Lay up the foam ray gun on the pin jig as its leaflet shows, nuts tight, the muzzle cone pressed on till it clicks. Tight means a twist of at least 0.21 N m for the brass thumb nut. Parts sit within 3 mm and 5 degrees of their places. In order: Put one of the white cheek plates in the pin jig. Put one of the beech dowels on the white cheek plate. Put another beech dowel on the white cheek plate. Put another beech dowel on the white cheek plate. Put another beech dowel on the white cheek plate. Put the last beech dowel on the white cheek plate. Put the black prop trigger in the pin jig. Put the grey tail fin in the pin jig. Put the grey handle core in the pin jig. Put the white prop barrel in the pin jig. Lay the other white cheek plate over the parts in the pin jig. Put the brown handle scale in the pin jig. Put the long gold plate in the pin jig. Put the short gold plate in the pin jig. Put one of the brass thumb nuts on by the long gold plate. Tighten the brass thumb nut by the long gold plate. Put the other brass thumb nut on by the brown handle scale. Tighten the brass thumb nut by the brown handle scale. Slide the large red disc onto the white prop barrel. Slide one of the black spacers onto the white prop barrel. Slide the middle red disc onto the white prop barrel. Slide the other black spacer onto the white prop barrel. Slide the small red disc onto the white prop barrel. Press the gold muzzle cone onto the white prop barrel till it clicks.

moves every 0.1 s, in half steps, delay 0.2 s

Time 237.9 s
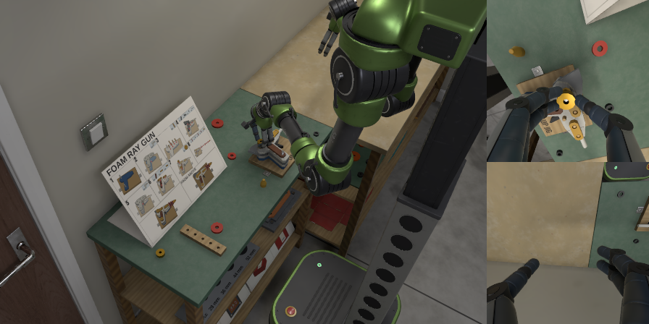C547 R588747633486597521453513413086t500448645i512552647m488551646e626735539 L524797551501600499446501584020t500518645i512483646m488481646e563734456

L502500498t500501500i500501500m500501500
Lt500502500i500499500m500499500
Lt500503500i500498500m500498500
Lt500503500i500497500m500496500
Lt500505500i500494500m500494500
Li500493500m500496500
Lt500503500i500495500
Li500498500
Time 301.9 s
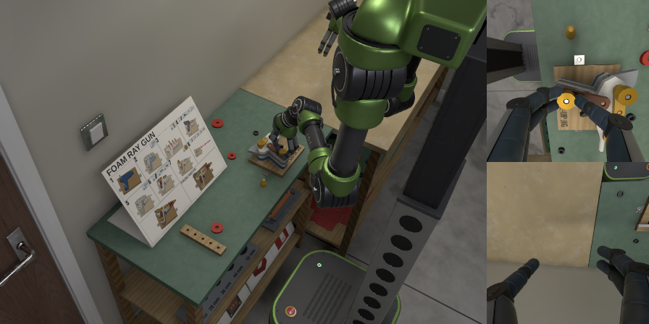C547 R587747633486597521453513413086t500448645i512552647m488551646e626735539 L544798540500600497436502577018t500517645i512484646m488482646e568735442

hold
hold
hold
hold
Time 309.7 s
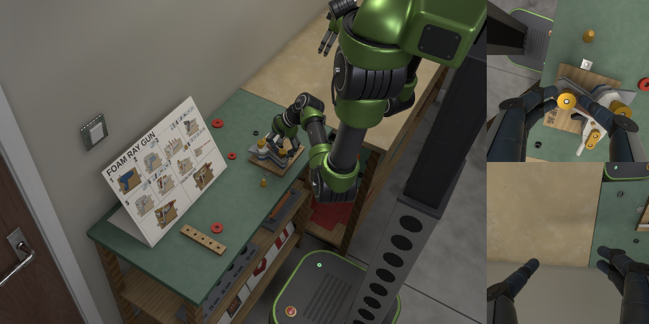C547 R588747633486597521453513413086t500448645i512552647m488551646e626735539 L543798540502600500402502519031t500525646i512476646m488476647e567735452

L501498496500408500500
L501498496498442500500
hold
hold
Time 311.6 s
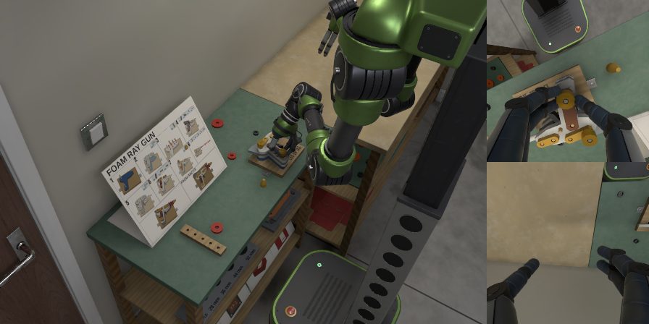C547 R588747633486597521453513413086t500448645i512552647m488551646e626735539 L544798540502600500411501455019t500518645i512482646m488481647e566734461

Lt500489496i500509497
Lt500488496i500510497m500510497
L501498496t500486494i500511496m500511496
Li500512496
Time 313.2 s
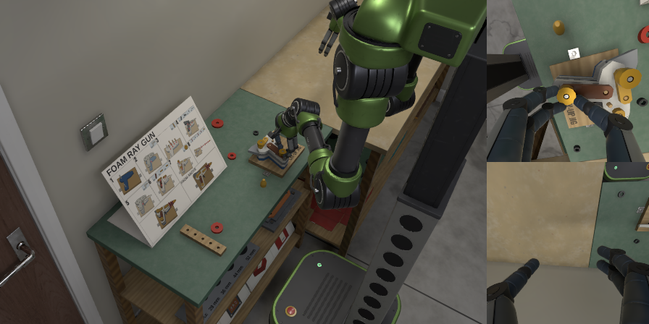C547 R588747633486597521453512413086t500448645i512552647m488551646e626735539 L545798542500600498450502587015t500516644i512479647m488490645e568735442

hold
hold
hold
Lt500490497i500511497m500503499
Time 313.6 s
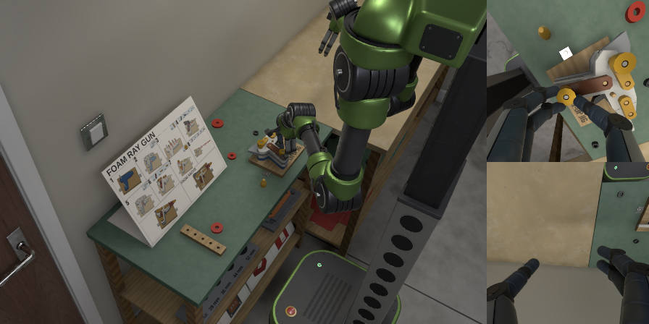C547 R588747633486597521453513413086t500448645i512552647m488551646e626735539 L545798541500600499461500592014t500516644i512479647m488491644e568735441

Lt500497499i500504499m500501500
Lt500501500i500499500m500499500
Lt500502500i500498500m500498500
Lt500503500i500497500m500496500
Lt500504500i500496500m500495500
Li500497500m500495500
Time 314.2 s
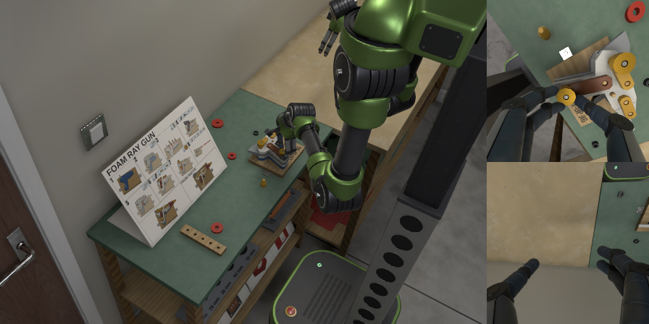C547 R588747633486597521453513413086t500448645i512552647m488551646e626735539 L545798541500600500461500592019t500519645i512477647m488489644e568735441

Li500500499m500496500
Li500501500
Lm500497501
L495498495
L497490495
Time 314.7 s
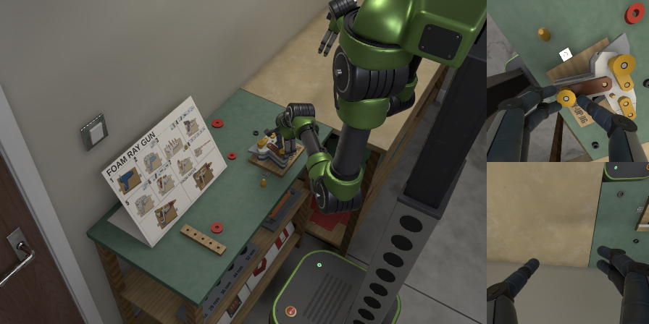C547 R588747633486597521453513413086t500448645i512552647m488551646e626735539 L544798541500600499461500592025t500522645i512475647m488484644e568735441

L497482495
L497472495m500499500
L498466498m500502499
L500474498m500500499
L502486498498500500500t500501500m500497500
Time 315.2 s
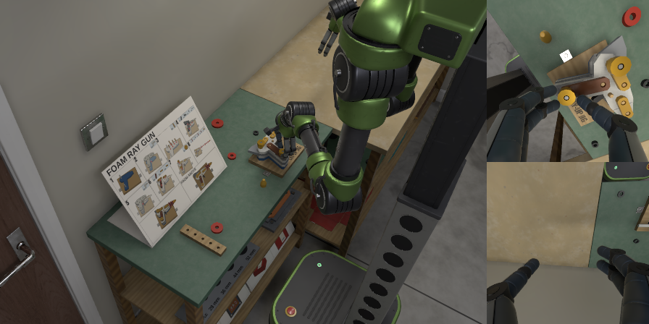C547 R587747633486597521453513413086t500448645i512552647m488551646e626735539 L544795541499600499461500592026t500522645i512475647m488482645e569735440

Lt500502500i500501499m500495501
Lt500502501m500495502
hold
hold
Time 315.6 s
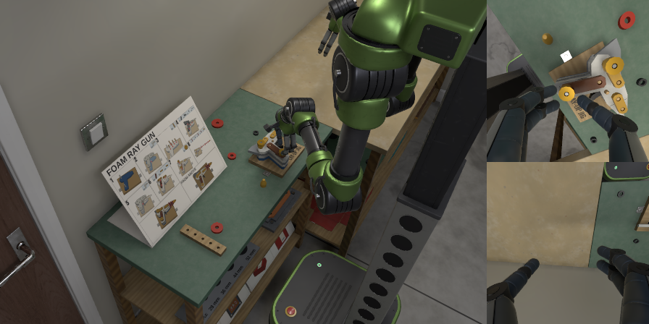C547 R588747633486597521453513413086t500448645i512552647m488551646e626735539 L544793541499600499461501592029t500523645i512476647m488479645e568735441

L492478486502494500500
L482458473504486503500
L461446444506476503500
L441446421505468505500
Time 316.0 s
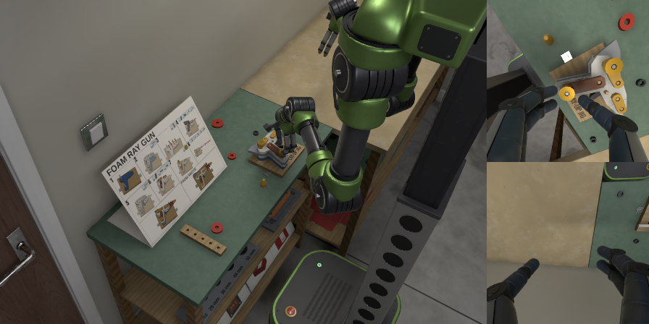C547 R588747633486597521453513413086t500448645i512552647m488551646e626735539 L543790539499600499459500591030t500524646i512476646m488477646e569735439

L426450402505462505500
L419452393505460505500
L418456390505458505500
L417458392505458505500
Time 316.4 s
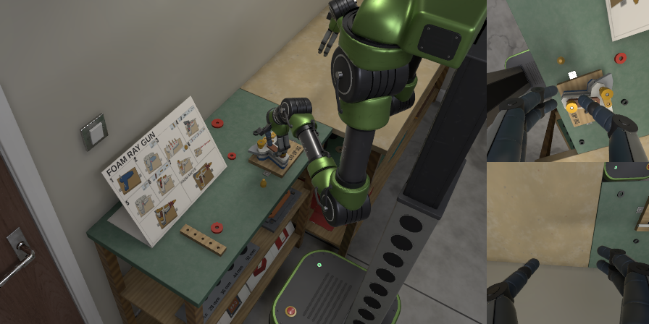C547 R588747633486597521453513413086t500448645i512552647m488551646e626735539 L531781525497600503441496581030t500524646i512476646m488477646e573734428

L419458394505456507500
L421458397505456507500
L424460399505454507500
L428462402505454507500
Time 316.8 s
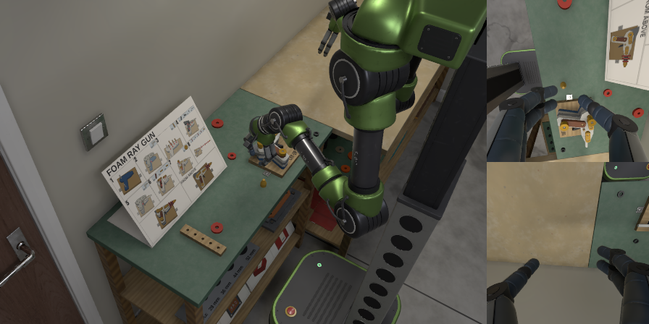C547 R587747633486597521453513413086t500448645i512552647m488551646e626735539 L517774507493600505423492563030t500524646i512476646m488477646e582732422

L429462404505454507500
L431464407505454507500
L429462408505454507500
L429462408505454507500
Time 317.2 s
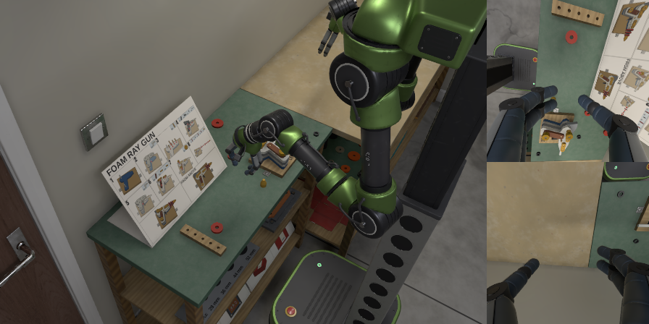C547 R588747633486597522453513413086t500448645i512552647m488551646e626735539 L504767491489599507409487540030t500524646i512476646m488477646e590730424

L427460406507454507500
L426460402507454507500
L423458397505454507500
L419456393505456507500
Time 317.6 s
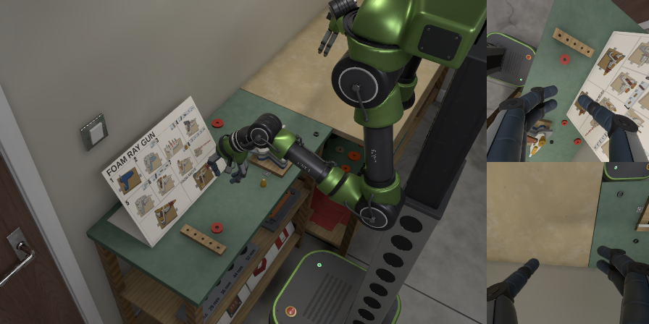C547 R588747633486597521453513413086t500448645i512552647m488551646e626735539 L492761475484598507402483513030t500524646i512476646m488477646e593731431

L416456390505456505500
L416458390505458505500
L419460394503460505500
L424462399503462505500
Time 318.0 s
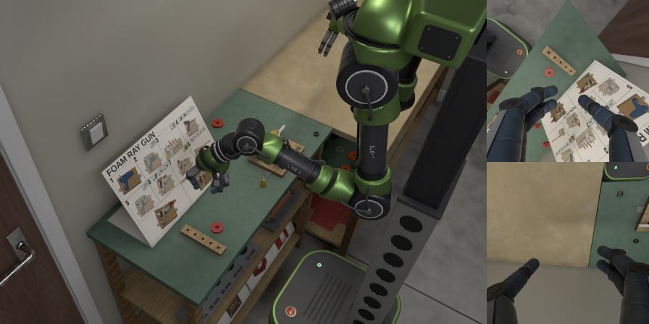C547 R588747633486597521453513413086t500448645i512552647m488551646e626735539 L478754457479598507403480487030t500524646i512476646m488477646e586734440

L436466414503464505500
L449472430503468505500
L469482456501478504500
L486490477
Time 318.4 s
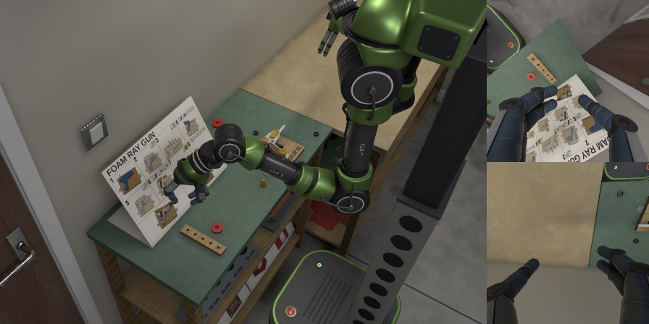C547 R587747633486597522453513413086t500448645i512552647m488551646e626735539 L466748442476597504408479466030t500524646i512476646m488477646e574735443

hold
hold
hold
hold
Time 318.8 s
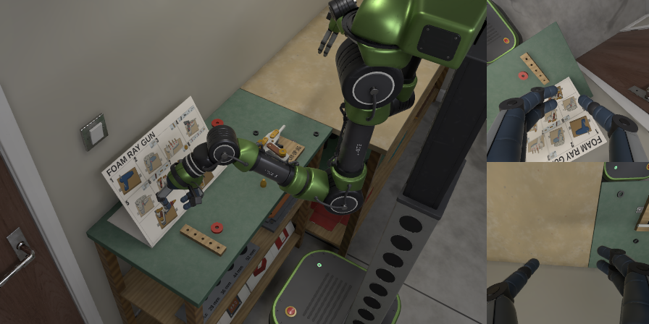C547 R588747633486597522453513413086t500448645i512552647m488551646e626735539 L464747439474597503410478462030t500524646i512476646m488477646e572735443

hold
hold
L502500500
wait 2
B500503500
L502500498 B500513500
B500526501
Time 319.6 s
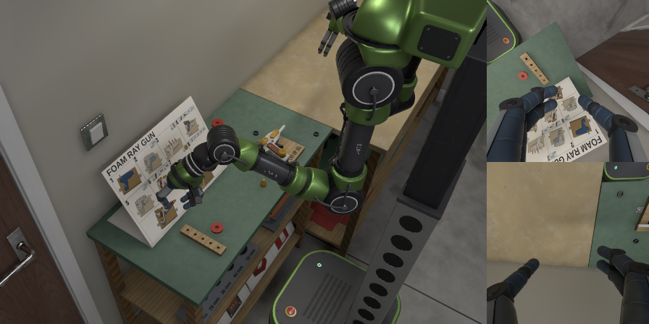C547 R587747632486597521453513413086t500448645i512552647m488551646e625735539 L464747439474597503410477462030t500524646i512476646m488477646e571735443

B500538501
B500548502
B500555502
B500557502
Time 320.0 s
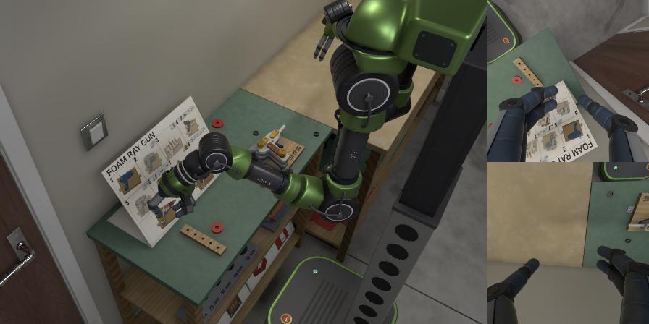C547 R579747620486597521453512412086t500448645i512552647m488551646e617735526 L456747426474597503411477461030t500524646i512476646m488477646e563735430

B500556502
B500551502
B500542501
B500532501
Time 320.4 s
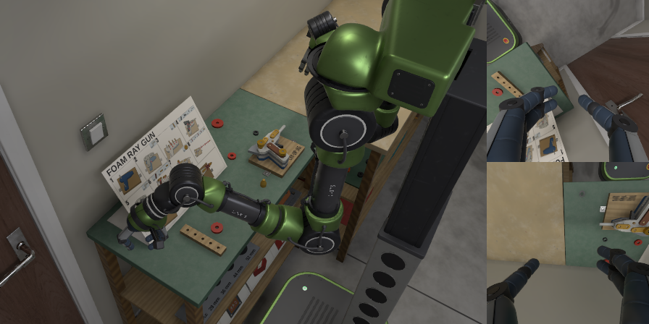C547 R564746598486597522454513412086t500448645i512552647m488551646e604735506 L443747403475597503411478461030t500524646i512476646m488477646e551735409

B500520501
hold
hold
hold
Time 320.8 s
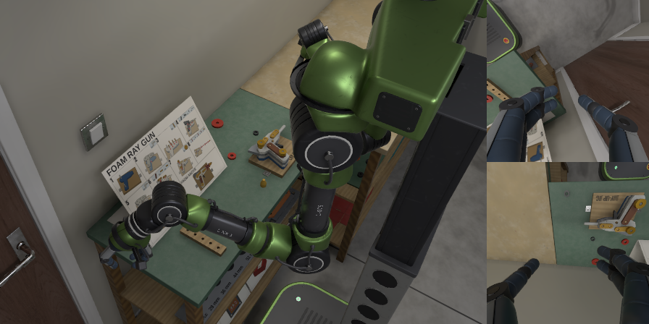C547 R559746589486597522454513412086t500448645i512552647m488551646e598735498 L438748394475597503411478461030t500524646i512476646m488477646e546735401

hold
hold
hold
hold
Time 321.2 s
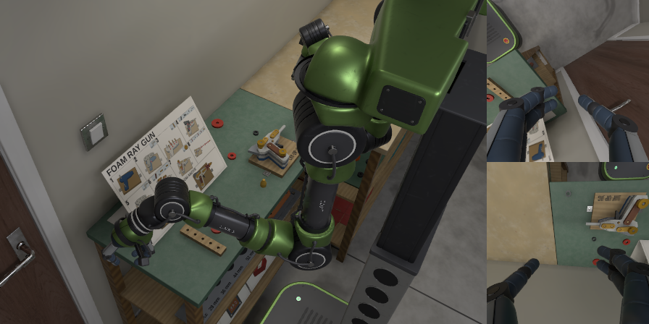C547 R560747591486597521454512412086t500448645i512552647m488551646e599735498 L439747396474597503411477461030t500524646i512476646m488477646e546735401

hold
hold
hold
L504500501
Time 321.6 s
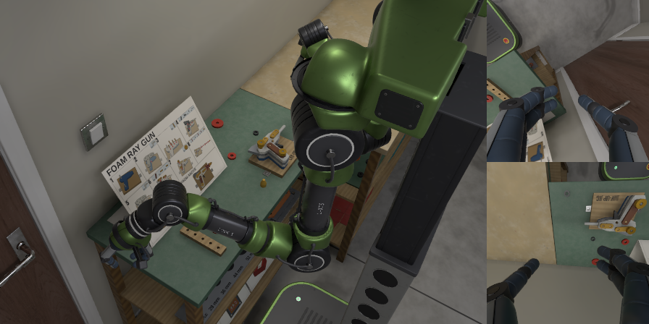C547 R559747590486597521454513412086t500448645i512552647m488551646e599735498 L438747395474597503411478461030t500524646i512476646m488477646e546735401

R502508498e500508500 L502508498e500508500
R500520498e500522500 L500520498e500522500
R501534496e500538500 L500536498e498538500
R500548498e500548500 L500548498e500548500
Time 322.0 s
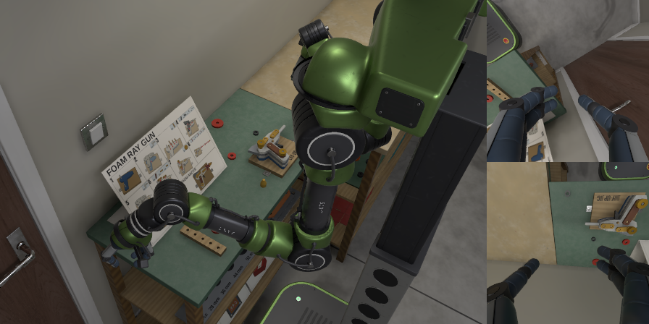C547 R559748591486597521454513412086t500448645i512552647m488551646e599737498 L438749396474597503411478461030t500524646i512476646m488477646e546736401

R502560498e503552496 L502560498e504552501
R502564500e503552496 L502562498e506552501
R502558498e503552496 L502558498e504552501
R502552498e500552500 L502552498e502552500
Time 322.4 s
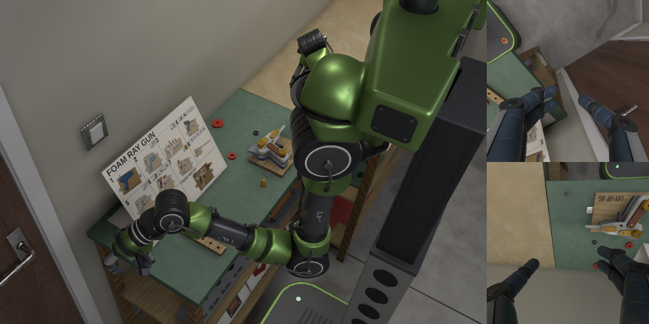C547 R559758590486597521454513412086t500448645i512552647m488551646e599745497 L438758396475597503411478461030t500524646i512476646m488477646e546745401

R502552498e500552500 L502552498e500552500
R502548500e500552502 L502548498e498552500
R502548500e500552502 L502550500e498552500
R502548500e500552502 L502548500e498552500
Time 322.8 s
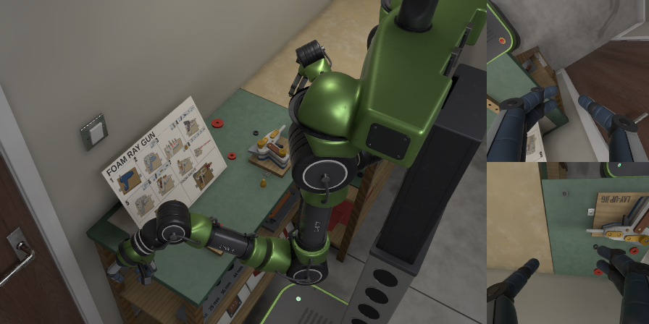C547 R559767590486597521454513412086t500448645i512552647m488551646e599754497 L438767395474597503411478461030t500524646i512476646m488477646e547754401

R502552498e500552500 L502552500e500552500
R502550498e500552500 L502550498e498552500
R502552498e500552500 L502552498e500552500
R500550498e500552502 L502550498e498552500
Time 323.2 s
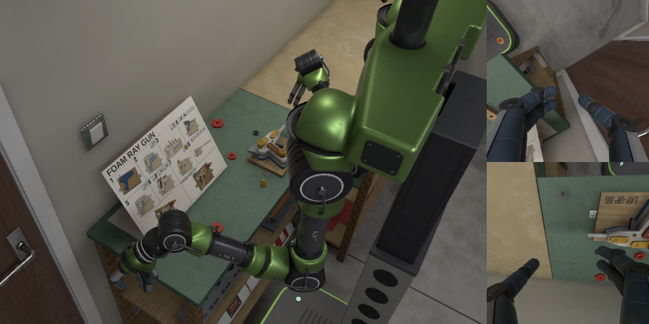C547 R559776590486597521454513412086t500448645i512552647m488551646e599763497 L438776396474597503411478461030t500524646i512476646m488477646e547763401

R500550498e500552502 L502550498e498552500
R502542498e497552504 L502542498e494552499
R502530500e497546508 L500530498e492546501
R502516500 L500516498
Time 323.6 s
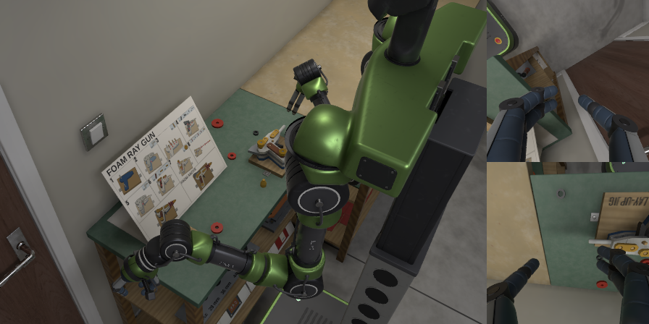C547 R559785590486597521454513412086t500448645i512552647m488551646e599772497 L438785396475597503411478461030t500524646i512476646m488477646e546772401

hold
hold
hold
Rt500499500i500501500m500501500
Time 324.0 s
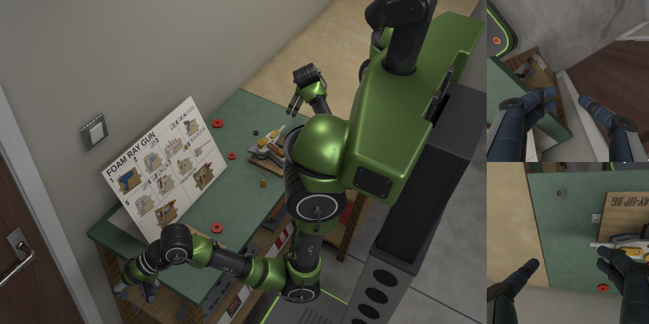C547 R559787591486597521454513412086t500448645i512552647m488551646e598775498 L438787395474597503411477461030t500524646i512476646m488477646e546775401

Rt500493502i500506501m500507501
Rt500485502i500514501m500515501 L502500500
Rt500482501i500518500m500516501
Rt500485499i500515499m500515499
Ri500509499m500509499
Rm500505499
